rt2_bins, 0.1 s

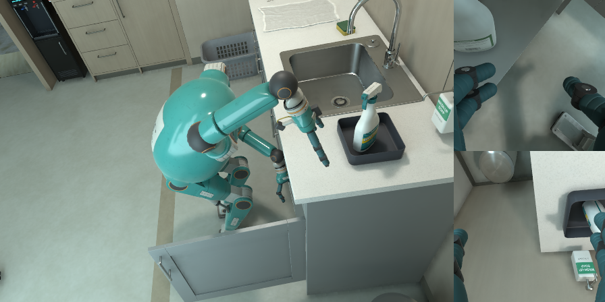R 410 -497 1176, 40 -6 -91, 8 100 -3, 126, tips 0 -75 146, 12 74 147, -12 74 147. L 358 -106 365, 14 -51 -85, -81 -56 20, 70, tips 0 44 145, 12 -43 147, -12 -42 147. Camera 225 -1185 1933, -8 68 -73, 98 -6 -17

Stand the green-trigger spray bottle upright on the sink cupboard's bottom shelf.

1 128 128 128 128 128 128 0 128 128 128 128 128 128 128 128 128 128 128 128 128 128 128 112 128 128 128 128 128 128 128 128 128
